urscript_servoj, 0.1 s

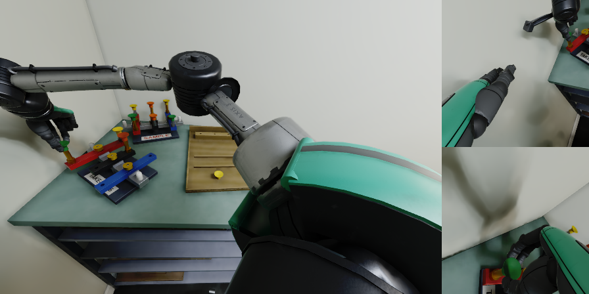R joints 115 22 -108 72 71 -72 76, 671 -110 1011, 2 -2 -100, 93 -37 2, 26, tips 16 26 124, 24 66 126, 6 67 125, -10 43 56, -22 42 51. L joints 121 51 -68 125 89 -105 71, 392 126 1190, 0 1 -100, -100 0 0, 29, tips 55 -104 74, 27 -143 97, 4 -154 102, -18 -145 97, -39 -120 89. Torso joints 236. Base. Head -55 31. Camera 111 -73 1303, 41 -70 -58, -81 -57 11
servoj([2.0042, 0.3793, -1.8884, 1.2594, 1.2454, -1.2649, 1.3306]) # right
rq_move(186) # right
set_thumb([0.016, 0.026, 0.124]) # right
set_index([0.024, 0.066, 0.126]) # right
set_middle([0.006, 0.067, 0.125]) # right
set_ring([-0.010, 0.043, 0.056]) # right
set_little([-0.022, 0.042, 0.051]) # right
servoj([2.1050, 0.8895, -1.1788, 2.1730, 1.5492, -1.8300, 1.2467]) # left
rq_move(177) # left
set_thumb([0.055, -0.104, 0.074]) # left
set_index([0.027, -0.143, 0.097]) # left
set_middle([0.004, -0.154, 0.102]) # left
set_ring([-0.018, -0.145, 0.097]) # left
set_little([-0.039, -0.120, 0.089]) # left
set_torso([0.236])
set_base([0.000, 0.000, 0.0000])
set_head([-0.9608, 0.5496])

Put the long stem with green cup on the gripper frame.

servoj([2.0032, 0.3792, -1.8888, 1.2588, 1.2455, -1.2644, 1.3301]) # right
rq_move(224) # right
set_thumb([0.016, 0.028, 0.124]) # right
set_index([0.024, 0.065, 0.126]) # right
set_middle([0.007, 0.067, 0.126]) # right
set_ring([-0.011, 0.043, 0.056]) # right
set_little([-0.021, 0.041, 0.052]) # right
set_index([0.027, -0.143, 0.098]) # left
set_middle([0.004, -0.153, 0.103]) # left
set_little([-0.040, -0.123, 0.085]) # left
set_base([0.000, 0.000, 0.0002])
